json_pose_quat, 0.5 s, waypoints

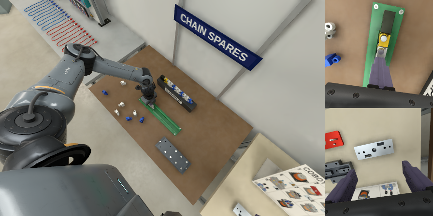R 340 -486 186, 0 0 -100, 0 100 0, 94. L 389 368 68, 0 0 -100, 100 2 0, 0. Base. Head 47 69. Camera 198 41 921, 25 27 -93, 73 -68 0
{"right": {"position": [0.340, -0.486, 0.186], "rotation": [0.000, 0.000, 1.000, 0.000], "gripper": 0.094}, "left": {"position": [0.389, 0.368, 0.068], "rotation": [0.000, -0.700, -0.714, 0.003], "gripper": 0.000}, "base": [0.000, 0.000, 0.000], "head": [0.818, 1.199]}

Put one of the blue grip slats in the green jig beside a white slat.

{"left": {"position": [0.359, 0.372, 0.076], "rotation": [0.001, -0.638, -0.770, 0.001], "gripper": 0.038}}
